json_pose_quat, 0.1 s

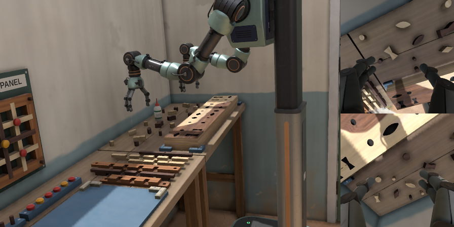R 531 -294 170, 0 0 -100, 38 93 0, 97, tips 0 -59 145, 12 55 146, -12 55 146. L 580 201 174, -1 0 -100, -31 -95 0, 97, tips 0 59 146, 12 -55 147, -12 -55 147. Base. Camera -407 1614 534, 48 -84 -23, -87 -48 -9
{"right": {"position": [0.531, -0.294, 0.170], "rotation": [0.002, -0.194, -0.981, 0.000], "gripper": 0.097, "thumb": [0.000, -0.059, 0.145], "index": [0.012, 0.055, 0.146], "middle": [-0.012, 0.055, 0.146]}, "left": {"position": [0.580, 0.201, 0.174], "rotation": [0.000, 0.987, -0.158, -0.003], "gripper": 0.097, "thumb": [0.000, 0.059, 0.146], "index": [0.012, -0.055, 0.147], "middle": [-0.012, -0.055, 0.147]}, "base": [0.000, 0.000, 0.000]}

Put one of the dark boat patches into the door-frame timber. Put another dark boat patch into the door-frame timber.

{"right": {"position": [0.525, -0.339, 0.152], "rotation": [0.002, -0.349, -0.937, 0.000], "gripper": 0.081, "thumb": [0.000, -0.053, 0.145], "index": [0.012, 0.042, 0.146], "middle": [-0.012, 0.042, 0.146]}, "left": {"position": [0.569, 0.200, 0.130], "rotation": [-0.002, 0.953, -0.302, 0.000], "gripper": 0.083, "thumb": [0.000, 0.053, 0.146], "index": [0.012, -0.044, 0.147], "middle": [-0.012, -0.044, 0.147]}}
